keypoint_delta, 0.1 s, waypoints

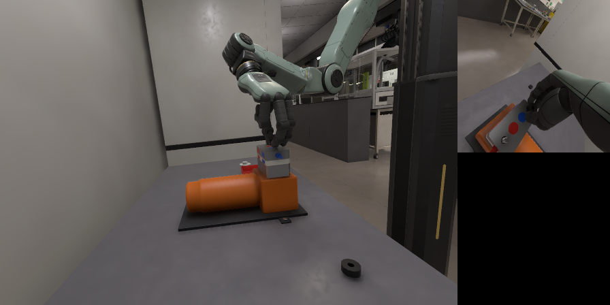R 102 71 488, -1 100 0, 36 1 -93, 17, tips 20 38 148, 30 74 149, 8 74 149, -13 51 67. Camera 260, -2 19 98, 100 10 0

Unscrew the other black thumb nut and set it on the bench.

R499470495507500487497500513t501523492i498488496m500488495r500499500
